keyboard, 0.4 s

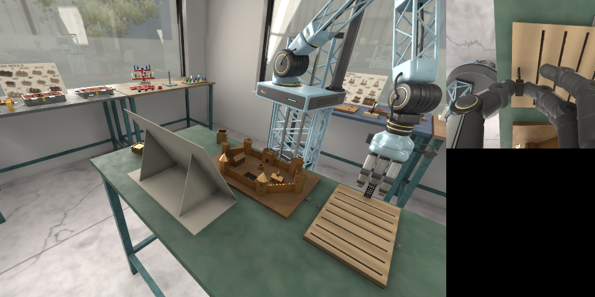R 522 396 547, -2 100 -3, -68 -3 -73, 7, tips 0 -18 177, 30 36 178, 0 12 176, -30 36 178. Base. Camera 483, 1 47 88, 100 -3 0

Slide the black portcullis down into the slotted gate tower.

> r9 x7 thumb 0 2 -2
